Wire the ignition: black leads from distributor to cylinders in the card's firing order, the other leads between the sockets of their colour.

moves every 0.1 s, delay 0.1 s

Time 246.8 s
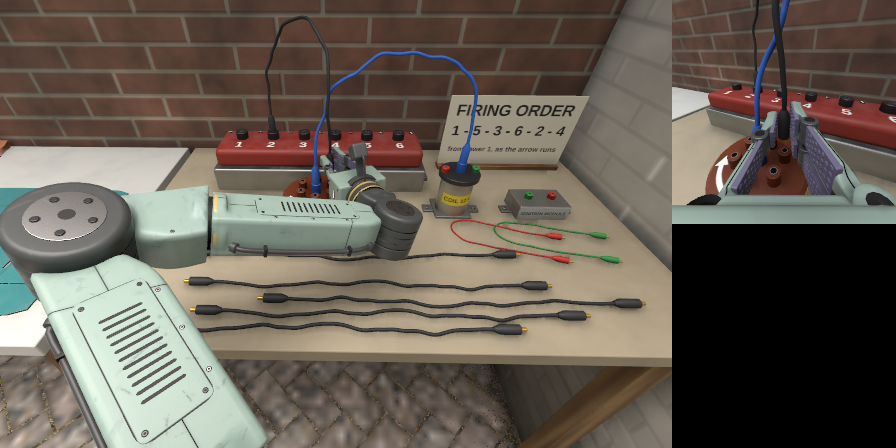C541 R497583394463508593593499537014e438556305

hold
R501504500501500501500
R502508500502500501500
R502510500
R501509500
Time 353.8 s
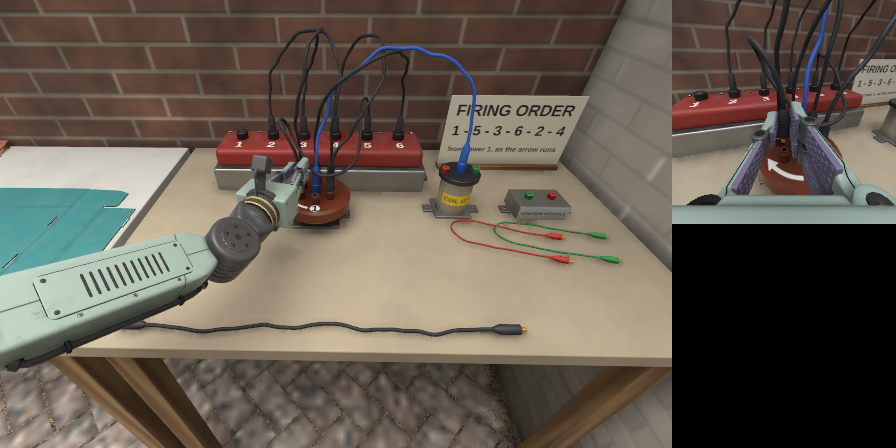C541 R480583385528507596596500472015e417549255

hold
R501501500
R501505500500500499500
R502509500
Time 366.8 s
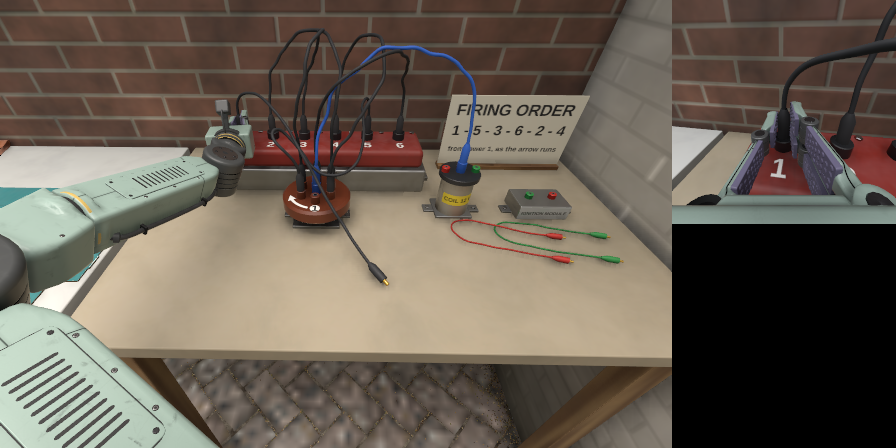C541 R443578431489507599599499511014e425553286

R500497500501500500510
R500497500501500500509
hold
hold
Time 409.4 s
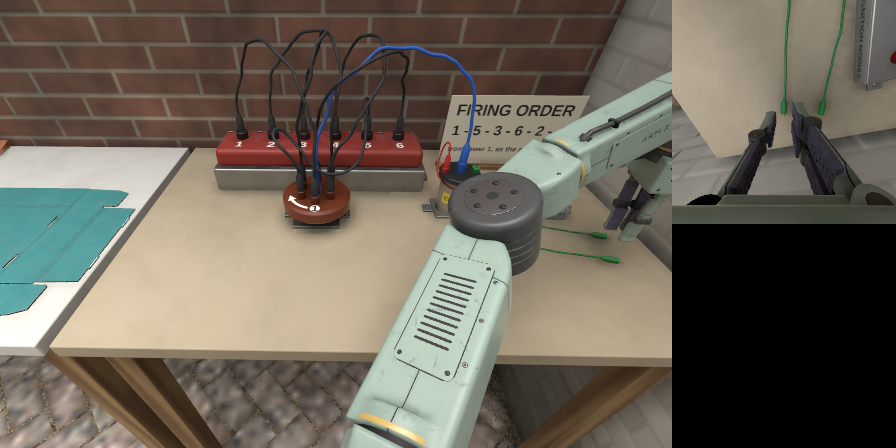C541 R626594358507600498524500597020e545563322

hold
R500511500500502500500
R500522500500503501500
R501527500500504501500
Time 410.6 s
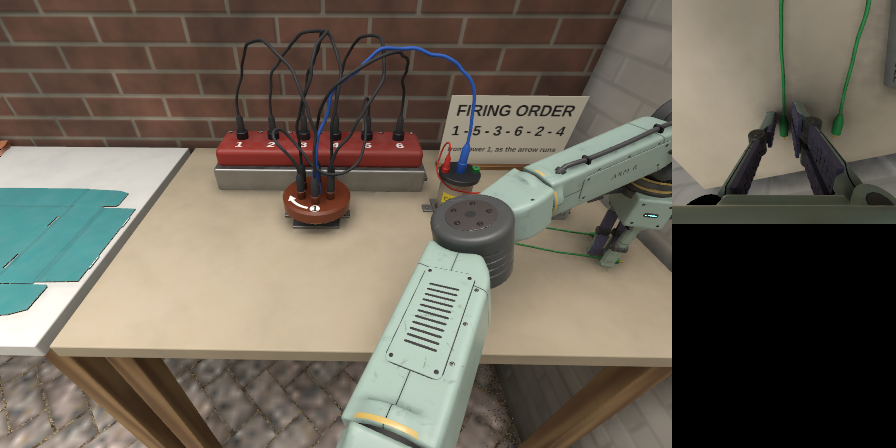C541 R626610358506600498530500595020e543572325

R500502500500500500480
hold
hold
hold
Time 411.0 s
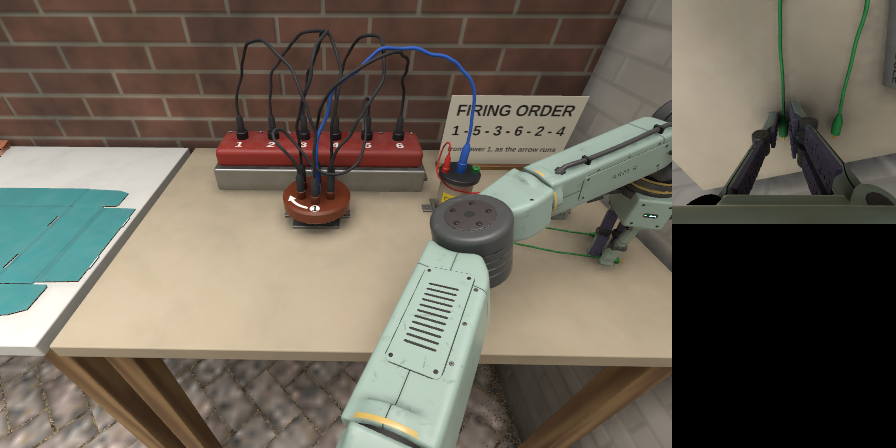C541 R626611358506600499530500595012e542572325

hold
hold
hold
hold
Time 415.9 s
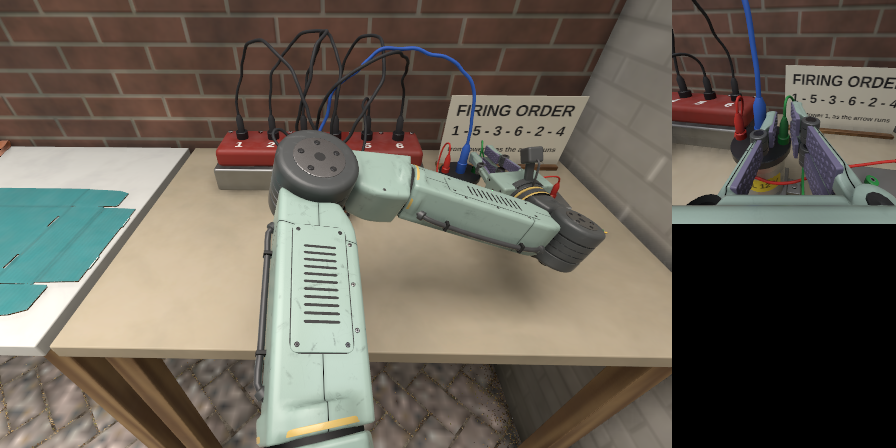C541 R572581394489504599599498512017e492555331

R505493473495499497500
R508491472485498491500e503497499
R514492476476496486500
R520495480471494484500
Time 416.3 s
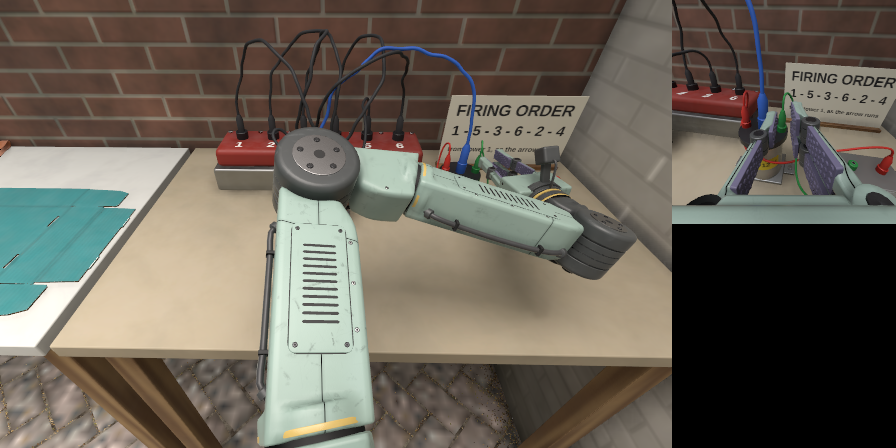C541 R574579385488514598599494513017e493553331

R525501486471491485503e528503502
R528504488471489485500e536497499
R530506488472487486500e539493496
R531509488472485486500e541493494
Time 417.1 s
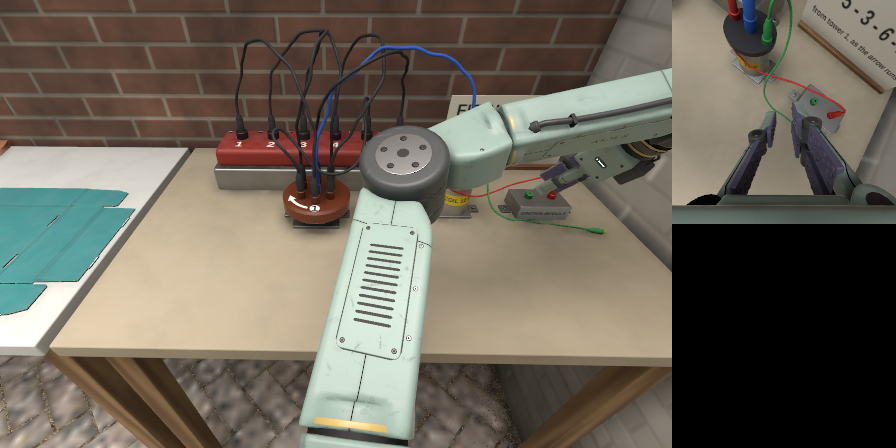C541 R597582373483586549578481560020e521553328

R530513492478479485500e532506490
R528515494478478483500e527512494
R522518497480481484500e516516499
R513519500485485487500
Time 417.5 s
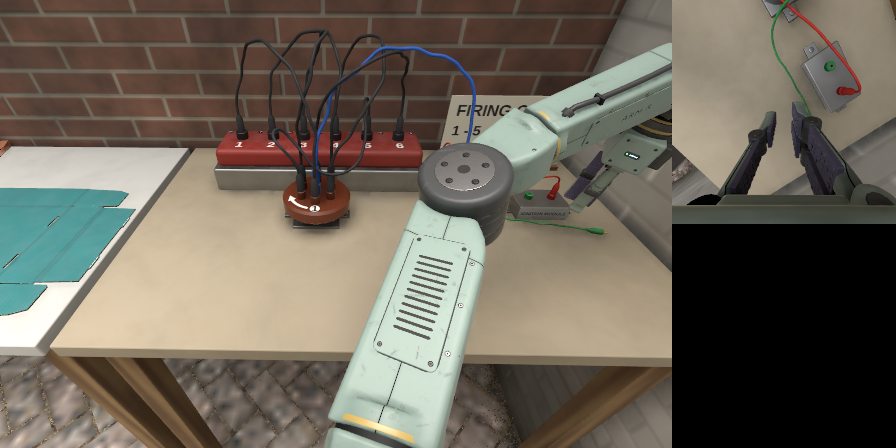C541 R610587368494599512552492585020e536556324

R505514501491491492500
R501506501497496496500
R500501500
hold
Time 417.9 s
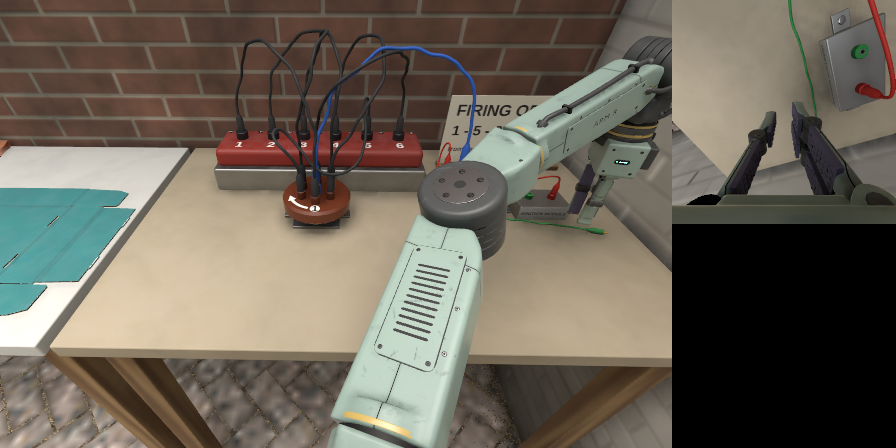C541 R614593368506600497538500592020e536561326

hold
B504500497
B517501488
B532503477
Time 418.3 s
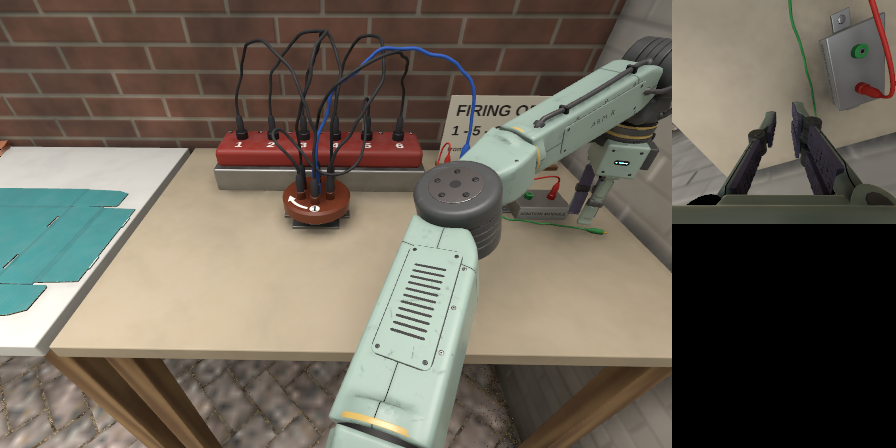C541 R614593368507600498538499592020e536561326

B544503469
B546503468
B537503474
B521502485
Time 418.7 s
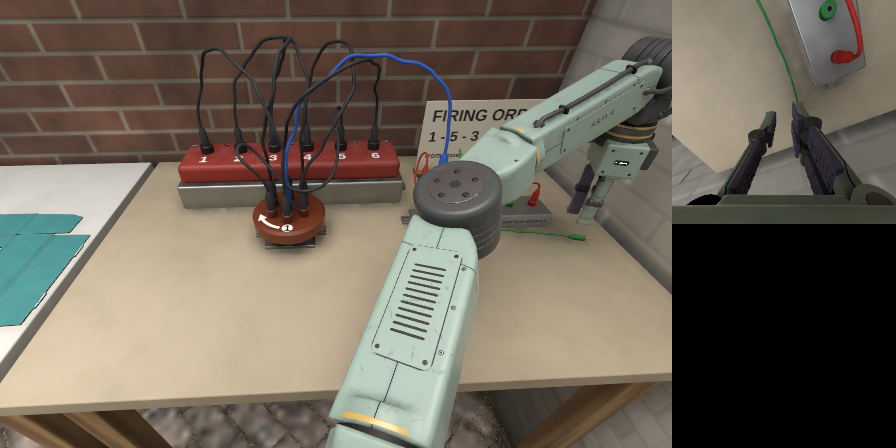C541 R613593368507600498538500592020e536561326

R500498499500500500500
hold
hold
hold
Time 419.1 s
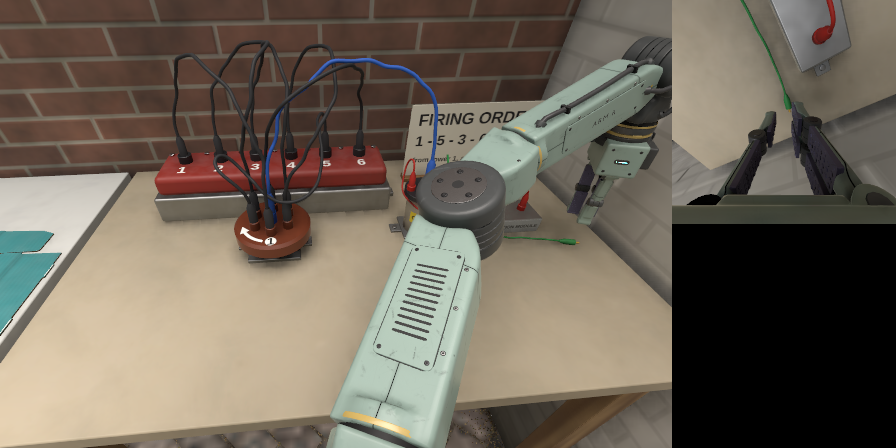C541 R614593368507600497539500592020e536561326

hold
hold
R499511502500492501500
R497523505500485501500
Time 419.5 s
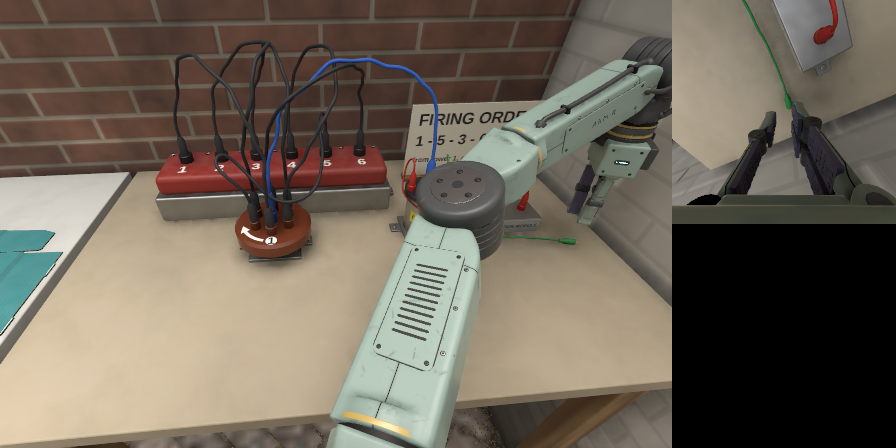C541 R614594368507600498537500593020e536561326

R497529505500484501500
R498527503500487501500
R499524501500492500500
R499520501500497500500
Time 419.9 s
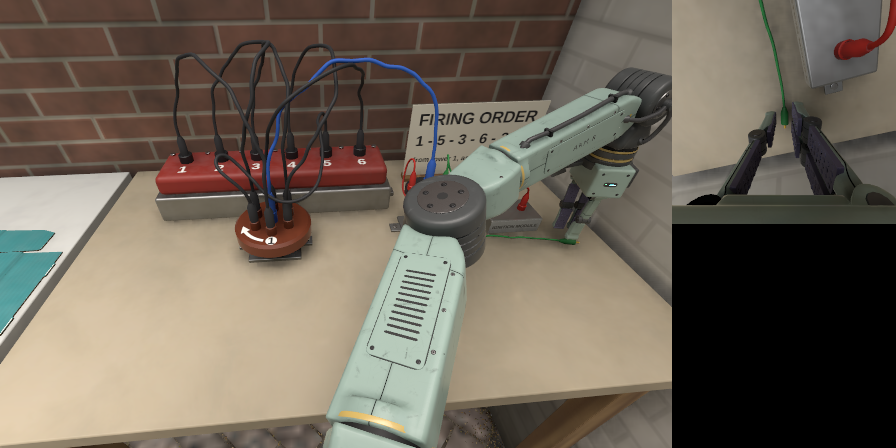C541 R613605370505600499517500599020e534567328

R500515500
R501509499
R500505500
hold
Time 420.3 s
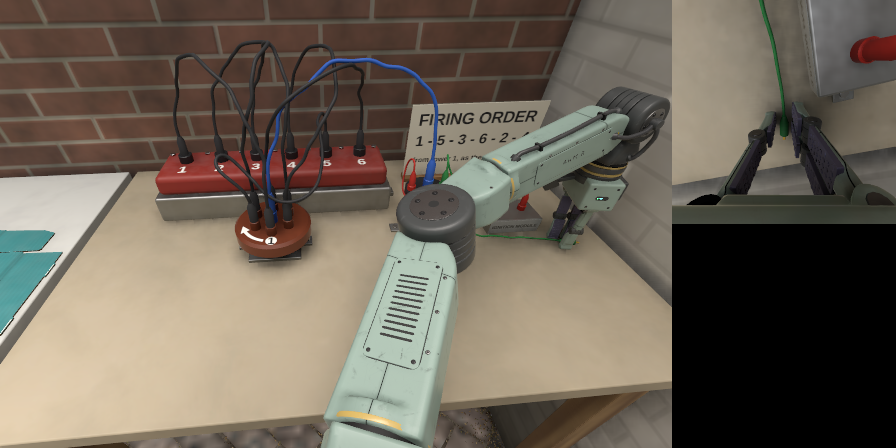C541 R613611370505600499516500599020e532572329

R500502500500500500480
hold
hold
hold
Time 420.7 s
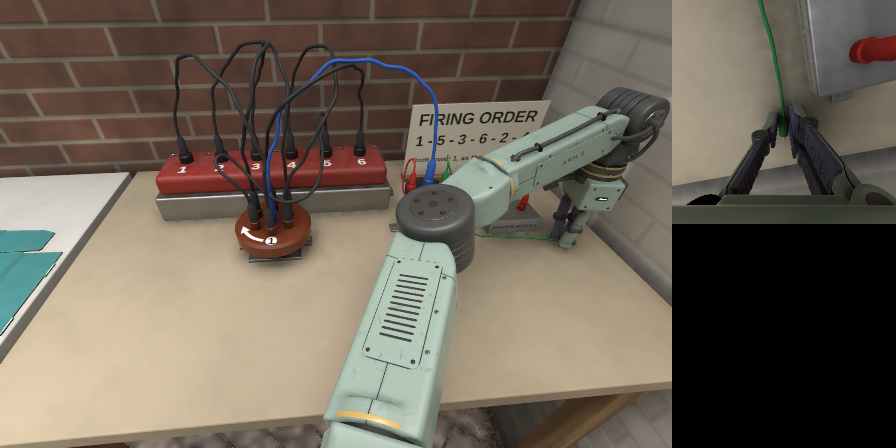C541 R613611370506600500516500599012e532572329

hold
hold
hold
hold
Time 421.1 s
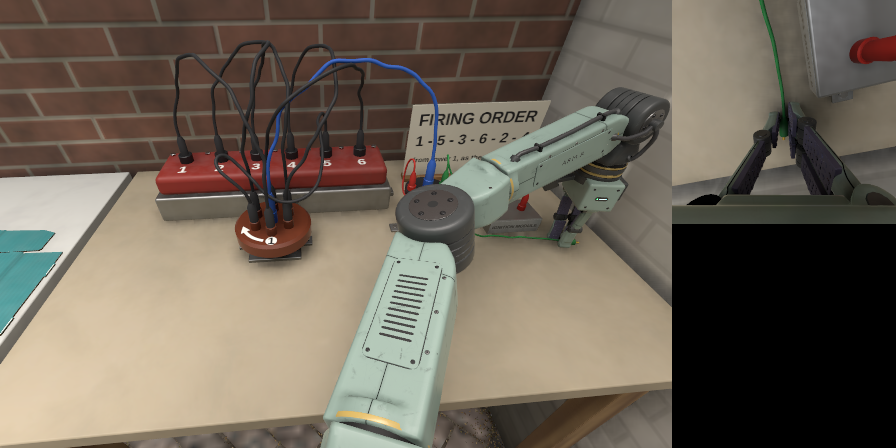C541 R613611370506600499516500599011e532572329

R500491500503502501500e499490499
R499481500508506503500
R497472500516512507500
R495471500523518510500
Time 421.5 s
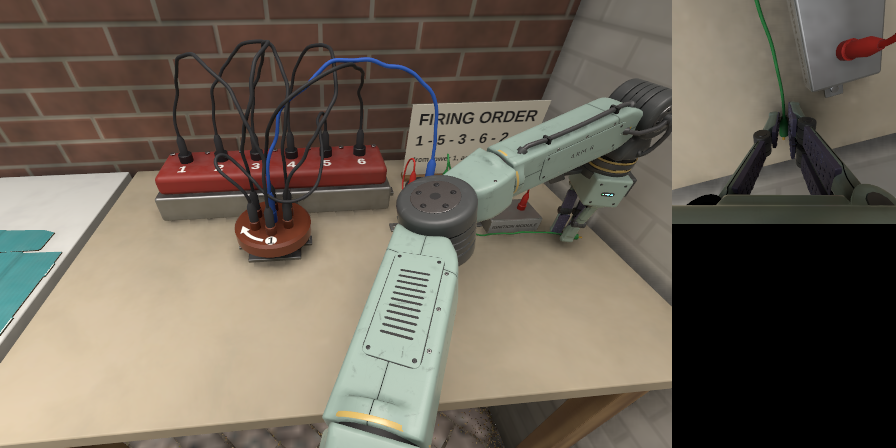C541 R612606370503600507522492597011e531568329

R491473500527520513500
R488475500527521514500
R486478499526522515500e480475499
R484480498525522516500e477473498
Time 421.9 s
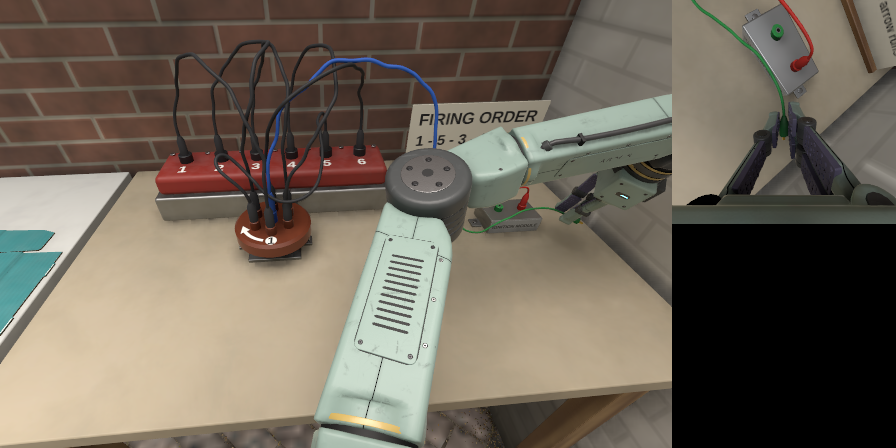C541 R609596370494591540549467581011e526559329

R481483498524521517500
R479484499525521517500
R476487499525521518500
R474489498524520519500e469489500
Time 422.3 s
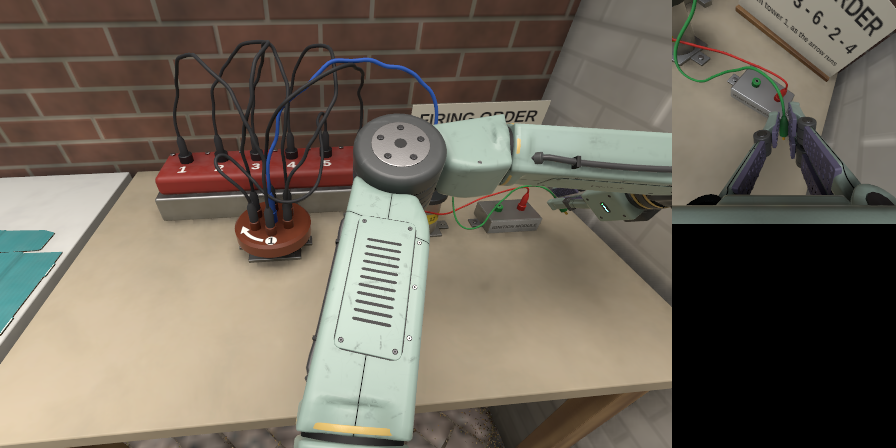C541 R600587369493564577582459541011e516549328

R472492499524518520500e467500503
R470495502525517520500e466503503
R471500510526513522500e472506503
R477506517526509521500e482512505
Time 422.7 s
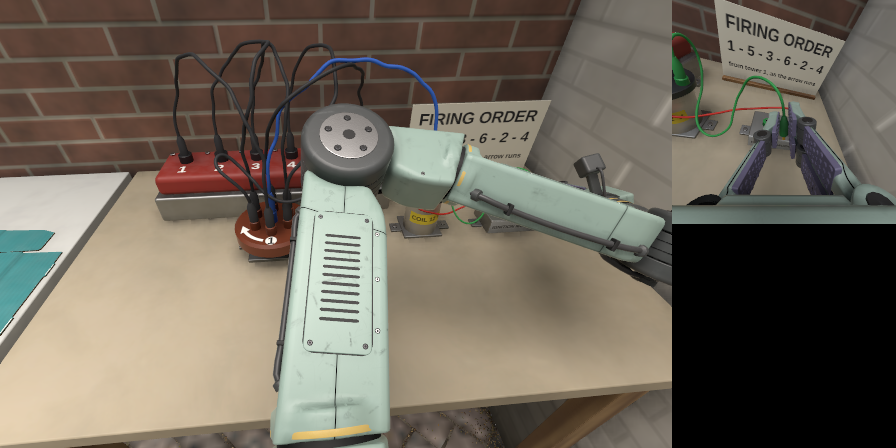C541 R588584370502531595598479504011e501546328

R489513524520504516500e494519507
R498516527513501510500
R502512523506500504500
R501506514
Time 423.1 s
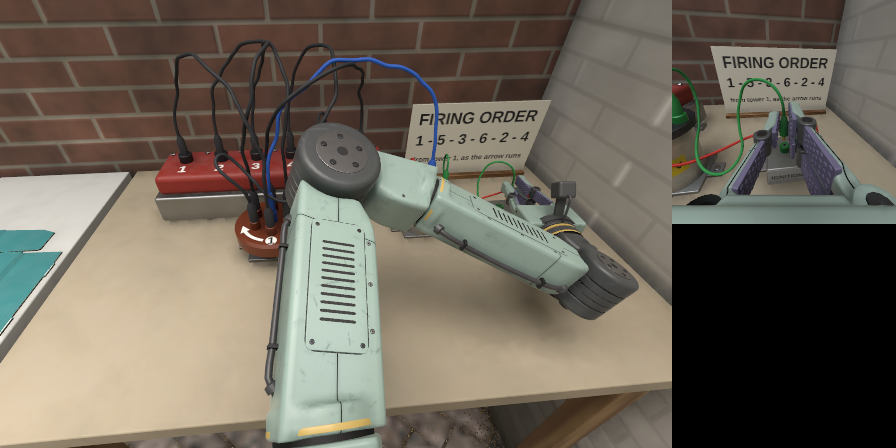C541 R584589380503507600600499497011e498552331

R500502507
hold
hold
hold
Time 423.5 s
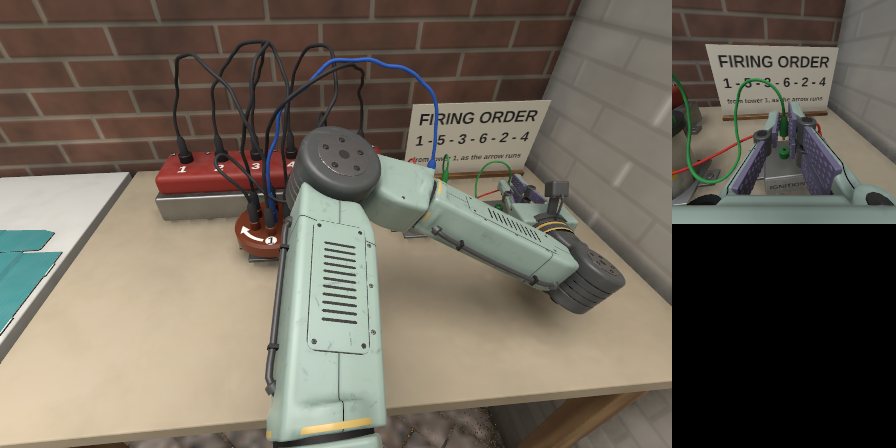C541 R584590382504507600600499496011e498553331

R501507500501500500500
R502513500502500500500
R501514500502499500500
R500510500
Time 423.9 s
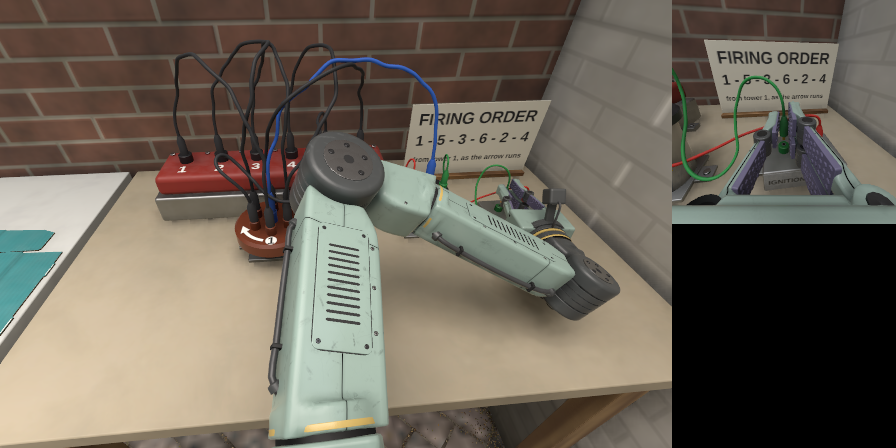C541 R584593382504505600600499496011e499555332

R500509500
R500509501499500500500
R500513501497500500500
R500517502496500500500
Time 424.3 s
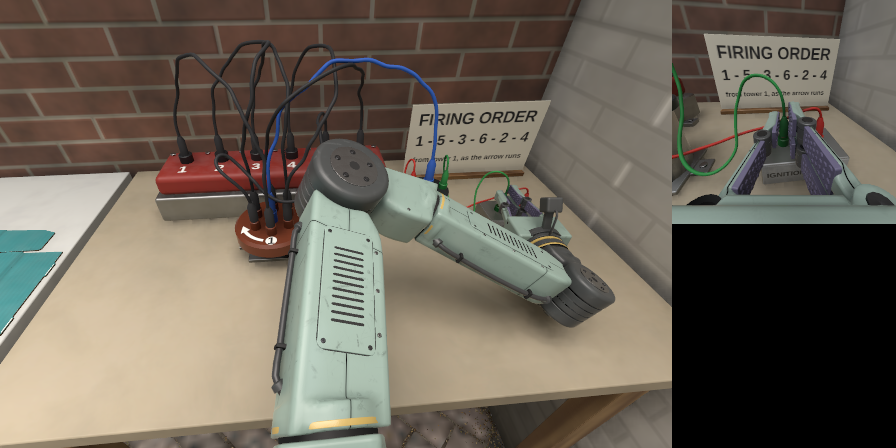C541 R584597382503504600600499497011e500558333

R500516501
R500512501
R500506500498501501500
R500499499499501501500
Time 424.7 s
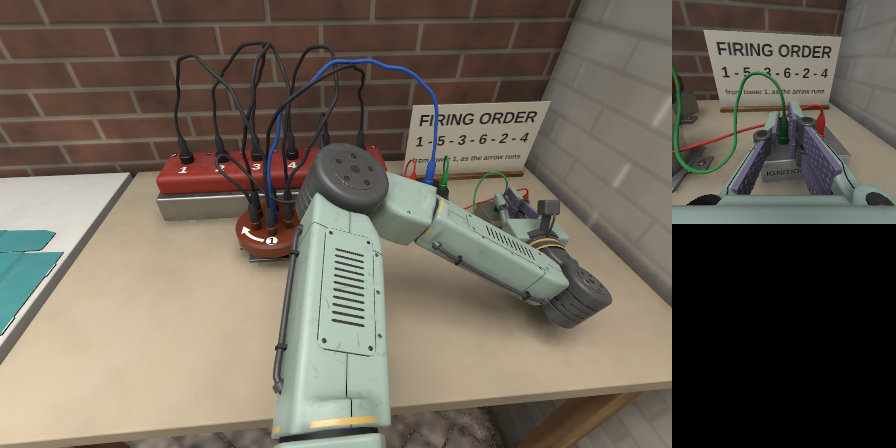C541 R584598383503504600600498497011e501560333

R500497499
R500497499500500500500
hold
hold
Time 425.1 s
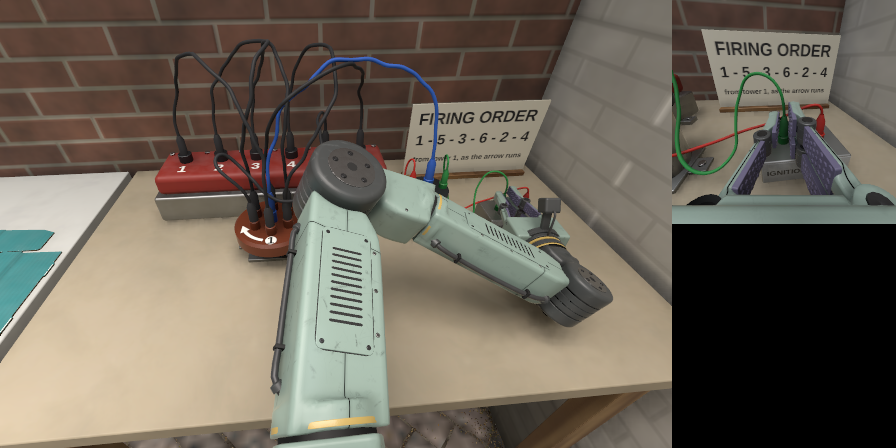C541 R584598383504505600600499497011e500558332

R500497499501500500510
R500497499501500500506
hold
hold
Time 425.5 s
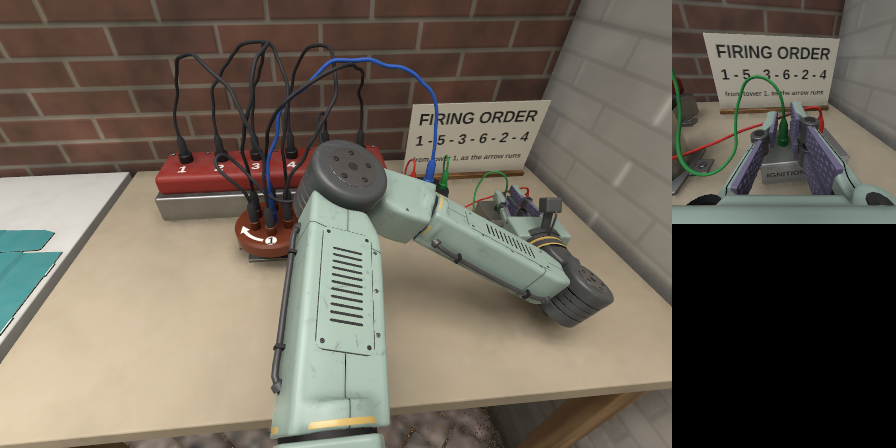C541 R584597382504504600600499496017e500558333

R500501499
R499499490
R499497480499500500500
R499495471495500500500e501492498
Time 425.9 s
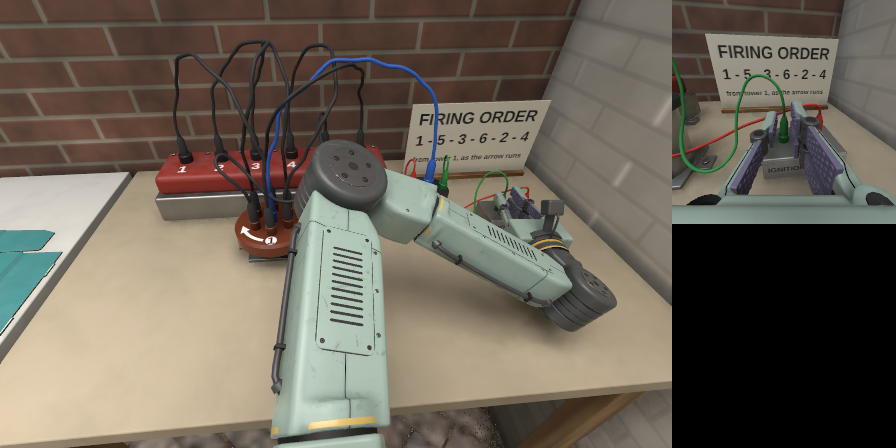C541 R584597380504504600600499497017e500558333

R499493467490500500500
R499490466486500501500
R498488467484499501533
R499485469483499501500
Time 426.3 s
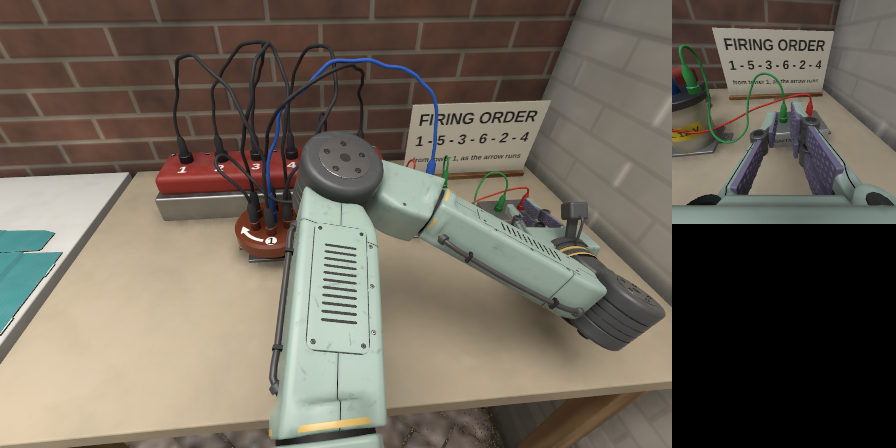C541 R584593366504520598600499496017e499555332

R499483470483500501500
R499479470483500501500
R499477471484499500500
R500478476486499500500e502491497
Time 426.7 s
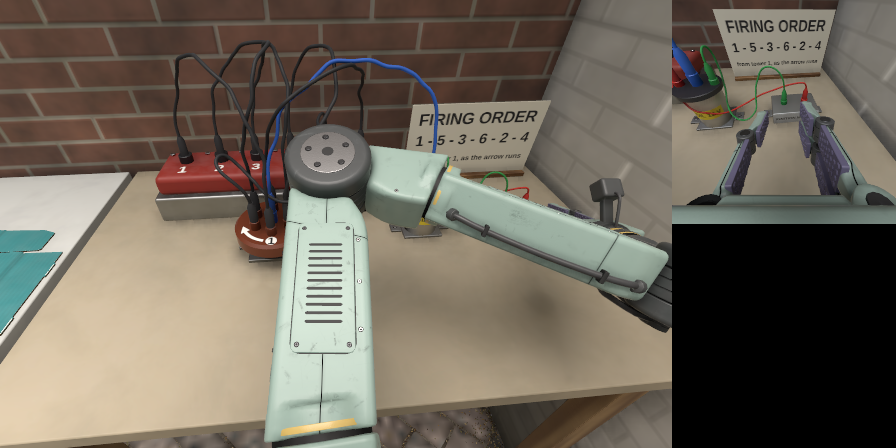C541 R583585353503543590600499497044e497553331

R500484483490500500500e500486495
R500491491494500500500e499488496
hold
R500500501
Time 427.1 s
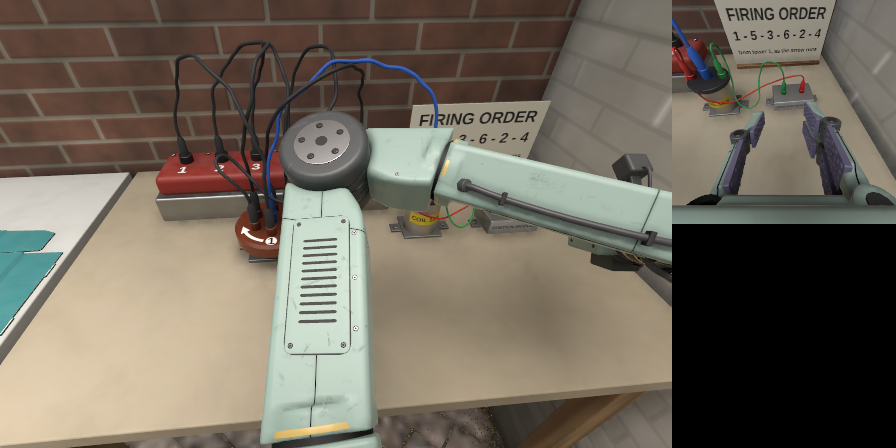C541 R583580346503554584600499497050e498548329

hold
hold
hold
hold
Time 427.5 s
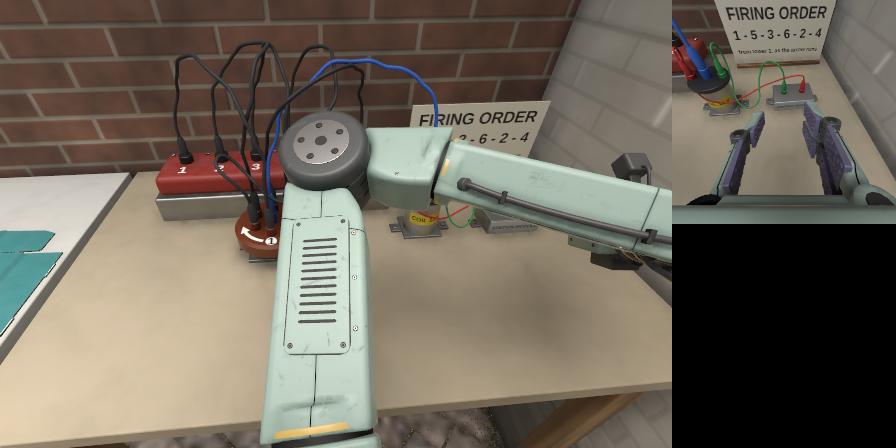C541 R583580347503554584600499497050e497548329

hold
hold
hold
hold
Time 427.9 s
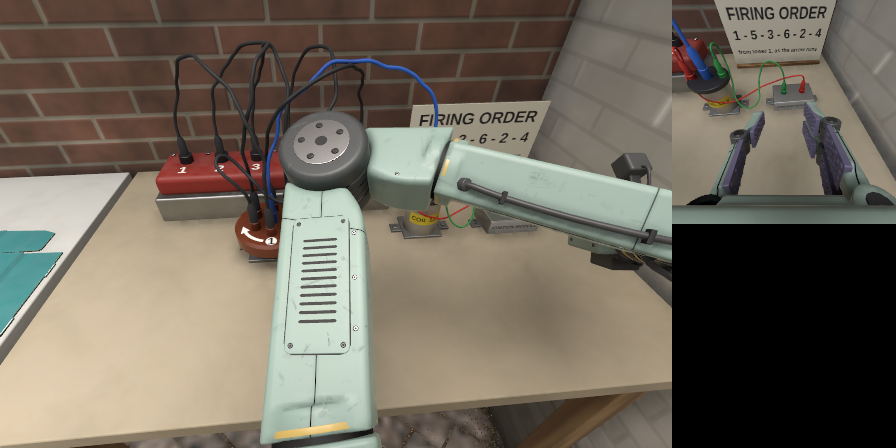C541 R583580347503554584600499497050e497548329

done
